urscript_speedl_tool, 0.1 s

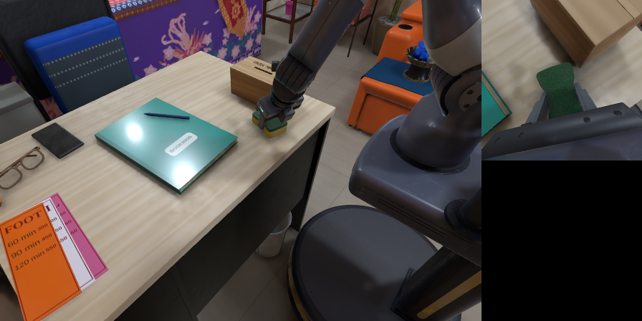R 79 500 640, -15 90 41, 88 -7 48, 50. Camera 1273, -1 72 69, 100 1 0

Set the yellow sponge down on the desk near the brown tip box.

speedl(in_tool([-0.048, 0.047, -0.036, 0.00, 0.00, 0.00]), a=5)
rq_move(143)
